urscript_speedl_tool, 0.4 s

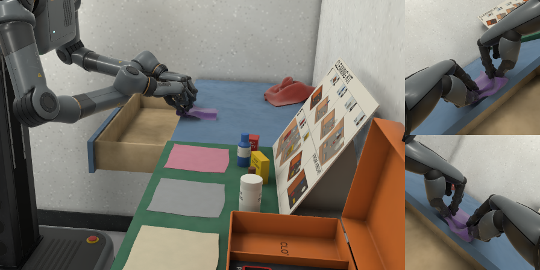R -47 506 1562, 45 86 23, 86 -49 15, 0, tips 14 41 123, 24 53 126, 6 56 121, -14 43 57. L -40 509 1631, 40 87 -30, -83 48 29, 0, tips 16 -38 123, 24 -53 126, 6 -57 122, -14 -43 57. Base. Camera 1336, 1 36 93, 100 -3 0

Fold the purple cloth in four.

speedl(in_tool([0.000, 0.099, -0.080, 0.33, 0.08, 0.10]), a=5) # right
rq_move(255) # right
set_thumb([0.000, 0.000, 0.000]) # right
set_index([0.000, 0.000, 0.000]) # right
set_middle([0.000, 0.000, 0.000]) # right
set_ring([0.000, 0.000, 0.000]) # right
speedl(in_tool([-0.001, -0.098, -0.082, -0.34, 0.06, -0.09]), a=5) # left
rq_move(255) # left
set_thumb([0.000, 0.000, 0.000]) # left
set_index([0.000, 0.000, 0.000]) # left
set_middle([0.000, 0.000, 0.000]) # left
set_ring([0.000, 0.000, 0.000]) # left
set_base([0.000, 0.000, 0.000])
